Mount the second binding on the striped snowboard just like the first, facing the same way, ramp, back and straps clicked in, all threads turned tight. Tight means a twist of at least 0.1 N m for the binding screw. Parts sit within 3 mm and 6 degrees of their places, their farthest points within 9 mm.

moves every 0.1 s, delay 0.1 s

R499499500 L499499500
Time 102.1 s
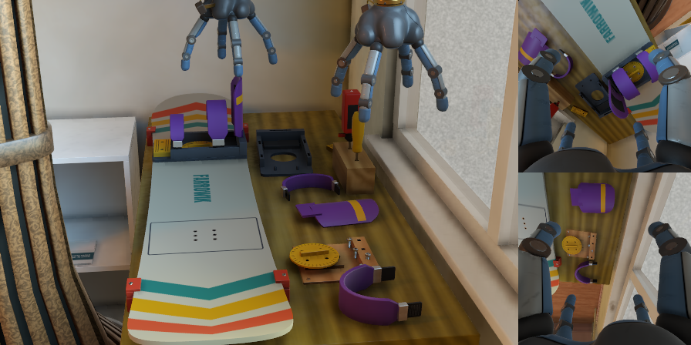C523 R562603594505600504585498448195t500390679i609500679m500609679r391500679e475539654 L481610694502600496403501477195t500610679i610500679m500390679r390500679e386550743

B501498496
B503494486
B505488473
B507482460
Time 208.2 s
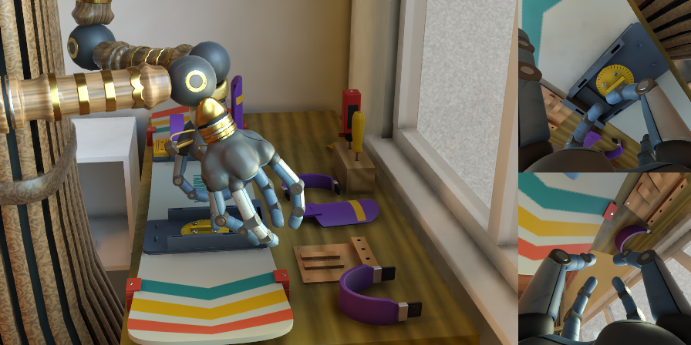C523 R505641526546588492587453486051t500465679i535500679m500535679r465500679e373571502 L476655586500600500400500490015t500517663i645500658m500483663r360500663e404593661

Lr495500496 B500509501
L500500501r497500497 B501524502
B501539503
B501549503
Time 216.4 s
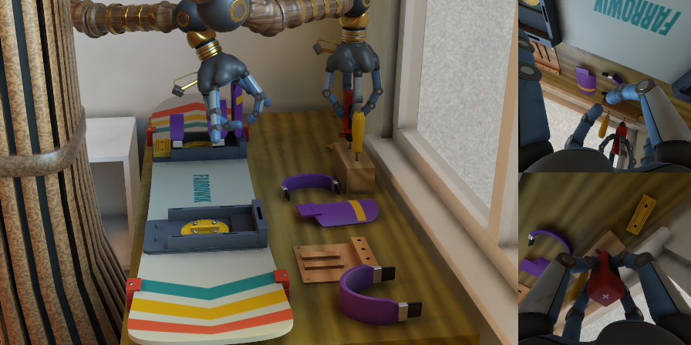C523 R558643698501600500600499510039t500472680i529500680m500531679r471500680e480565628 L491641660543588482419547535015t500517663i645500658m500483663r354500658e367579719

Rt500520489i474500485m500472485r526500485
Rt500530481i459500472m500458472r540500472
Rt500533478i456500467m500455467r544500468
Rt500532479i457500468m500455468
hold
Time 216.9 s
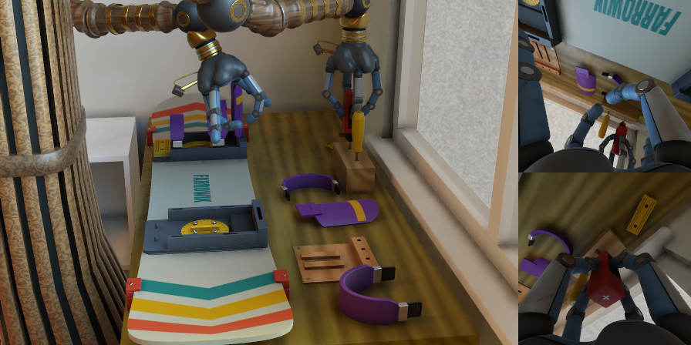C523 R558644698501600500600499510035t500475678i527500678m500529678r473501678e480565628 L491641660543588482419547535015t500517663i645500658m500483663r354500658e367579719

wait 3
R499497499
hold
R499497499
hold
hold
R499494499
R499489499
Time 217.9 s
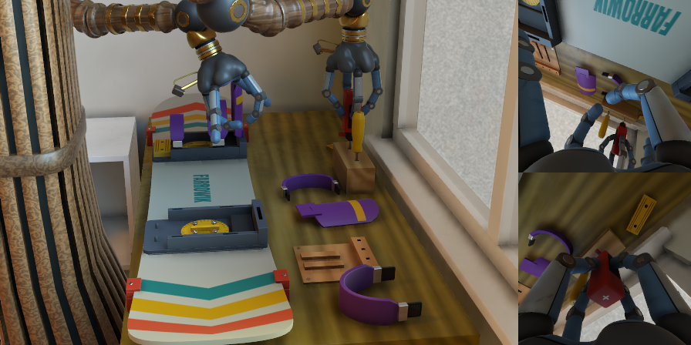C523 R558643698501600500600499510035t500475678i527500678m500529678r473501678e480565628 L491641660543588482419547535015t500517663i645500658m500483663r354500658e367579719

R499482499
R499473499
R499468499
R499466499
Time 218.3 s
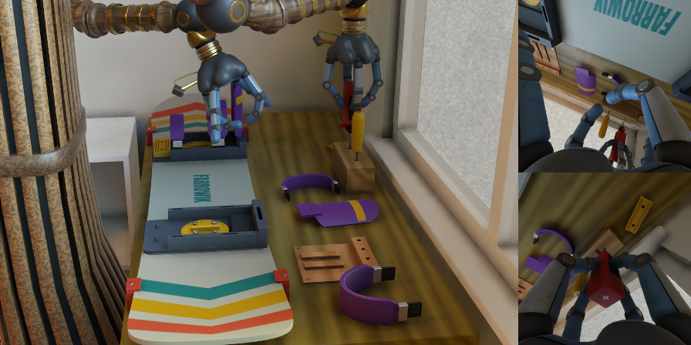C523 R558634698501600500600499510035t500475678i527500678m500529678r473501678e480565628 L491641660543588482419547535015t500517663i645500658m500483663r354500658e367579719

R499466499
R499467499
R499473499
R499481499
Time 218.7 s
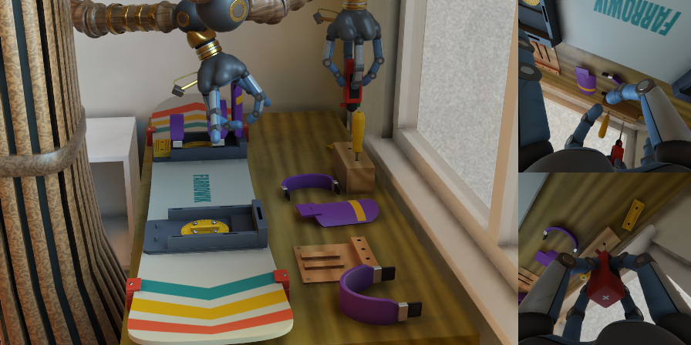C523 R558619699501600501600499510035t500475678i527500678m500529678r473501678e480564629 L491641660543588482419547535015t500517663i645500658m500483663r354500658e367579719

R499490499
hold
R499498498
hold
